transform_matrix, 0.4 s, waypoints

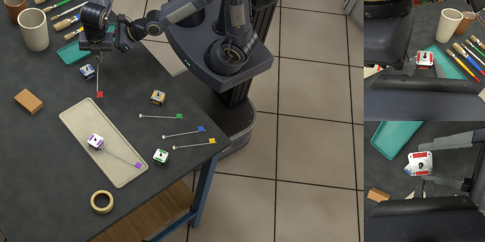R 542 8 981, 0 1 -100, -86 51 0, 5. L 504 -32 994, 72 -42 -56, -50 -87 0, 42. Camera 997 1078 2484, -33 -40 -85, -84 53 7
right matrix: -0.514 -0.858 0.004 0.542 -0.857 0.514 0.011 0.008 -0.011 0.002 -1.000 0.981; gripper: 0.005
left matrix: 0.482 -0.500 0.720 0.504 -0.277 -0.866 -0.416 -0.032 0.831 0.001 -0.556 0.994; gripper: 0.042

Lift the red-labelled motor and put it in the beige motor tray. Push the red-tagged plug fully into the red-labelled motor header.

right matrix: -0.507 -0.862 0.003 0.541 -0.862 0.507 0.010 0.006 -0.011 0.003 -1.000 0.981; gripper: 0.000
left matrix: 0.481 -0.500 0.721 0.504 -0.276 -0.866 -0.417 -0.031 0.832 0.001 -0.554 0.994; gripper: 0.032
